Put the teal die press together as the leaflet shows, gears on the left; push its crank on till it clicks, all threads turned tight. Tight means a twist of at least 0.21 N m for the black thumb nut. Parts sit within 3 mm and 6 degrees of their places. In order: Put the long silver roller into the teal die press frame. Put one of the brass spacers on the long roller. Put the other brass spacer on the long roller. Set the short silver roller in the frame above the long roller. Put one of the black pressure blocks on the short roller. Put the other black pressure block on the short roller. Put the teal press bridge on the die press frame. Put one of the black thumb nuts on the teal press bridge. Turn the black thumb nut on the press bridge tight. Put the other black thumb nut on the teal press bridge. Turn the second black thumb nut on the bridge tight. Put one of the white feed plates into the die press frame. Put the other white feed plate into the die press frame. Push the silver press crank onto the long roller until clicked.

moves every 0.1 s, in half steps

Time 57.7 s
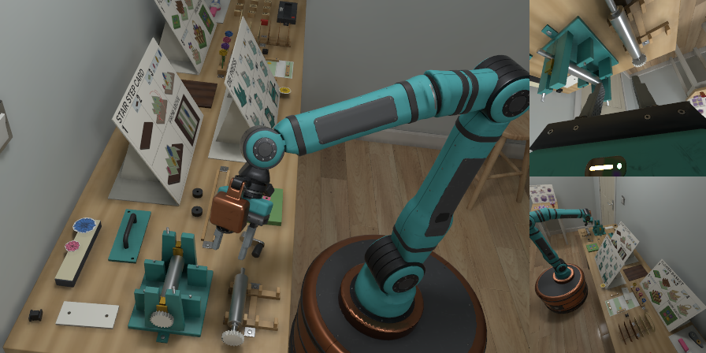C542 R498710423478581446593501463049

R541560484507454497500
R536570482508458498500
R527572483505470497500
R516564485
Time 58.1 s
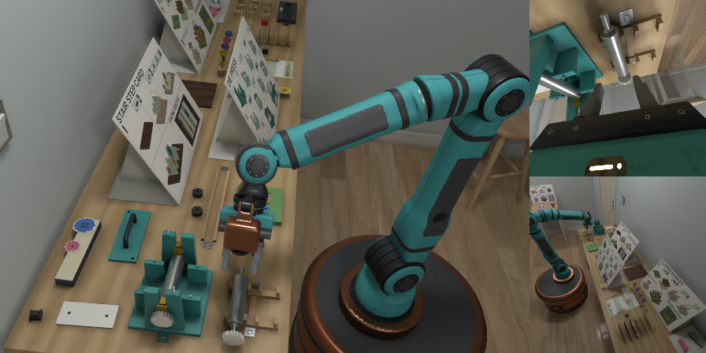C542 R504721420492584446599501487052

R507542491
R504520496500498500500
hold
hold
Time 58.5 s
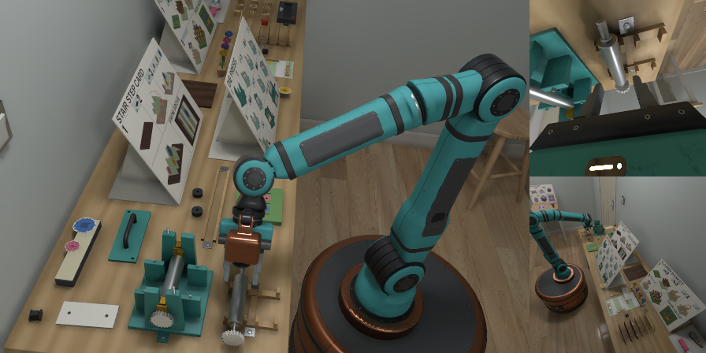C542 R505727419494584446599500490052

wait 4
R499520494
R499544488
R498562484
R500562484
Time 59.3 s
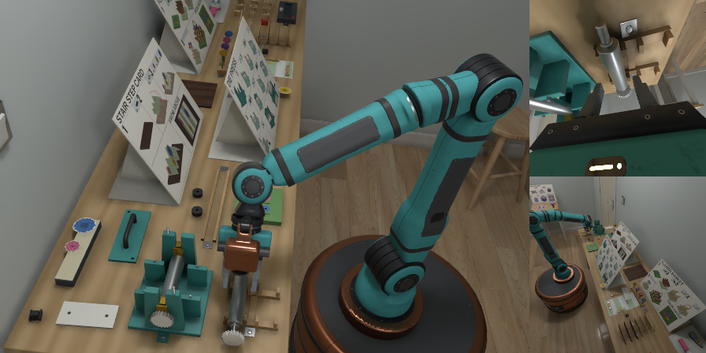C542 R504733417495584446599500490052

R501554486
R501544490
R501528494
hold
